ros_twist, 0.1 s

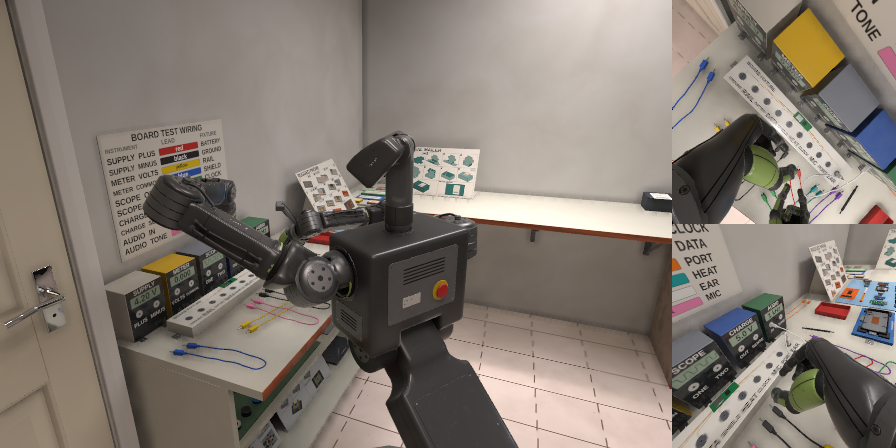R 527 98 141, 42 53 -73, 79 -62 0, 10, tips 15 29 125, 15 64 126, 6 43 74, -10 40 66, -22 39 60. L 520 228 211, 54 -64 -55, 8 -61 79, 11, tips 15 -28 125, 15 -65 126, 7 -43 74, -10 -40 66, -21 -39 59. Base. Camera -675 595 665, 81 -50 -32, -53 -85 -2

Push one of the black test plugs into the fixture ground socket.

right_twist: {linear: {x: 0.000, y: 0.000, z: 0.000}, angular: {x: 0.00, y: 0.00, z: 0.00}}
right_gripper: {position: 0.010}
right_thumb: {thumb_x: 0.000, thumb_y: 0.000, thumb_z: 0.000}
right_index: {index_x: 0.000, index_y: 0.000, index_z: 0.000}
right_middle: {middle_x: 0.000, middle_y: 0.000, middle_z: 0.000}
right_ring: {ring_x: 0.000, ring_y: 0.000, ring_z: 0.000}
right_little: {little_x: 0.000, little_y: 0.000, little_z: 0.000}
left_twist: {linear: {x: 0.000, y: 0.000, z: 0.000}, angular: {x: 0.00, y: 0.00, z: 0.00}}
left_gripper: {position: 0.011}
left_thumb: {thumb_x: 0.000, thumb_y: 0.000, thumb_z: 0.000}
left_index: {index_x: 0.000, index_y: 0.000, index_z: 0.000}
left_middle: {middle_x: 0.000, middle_y: 0.000, middle_z: 0.000}
left_ring: {ring_x: 0.000, ring_y: 0.000, ring_z: 0.000}
left_little: {little_x: 0.000, little_y: 0.000, little_z: 0.000}
cmd_vel: {linear: {x: -0.049, y: 0.090}, angular: {z: -0.07}}
